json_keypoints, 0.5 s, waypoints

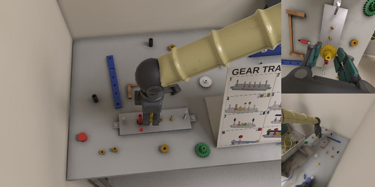R 684 108 83, 0 0 -100, -94 35 0, 49. Camera 392 237 829, 44 -14 -89, -34 -94 -2
{"arm": {"points": [684.6, 108.6, 203.2, 716.7, 96.5, 83.2, 652.0, 120.5, 83.3]}}

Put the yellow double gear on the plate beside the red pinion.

{"arm": {"points": [684.9, 109.2, 190.5, 712.5, 98.7, 70.5, 656.7, 119.4, 70.6]}}
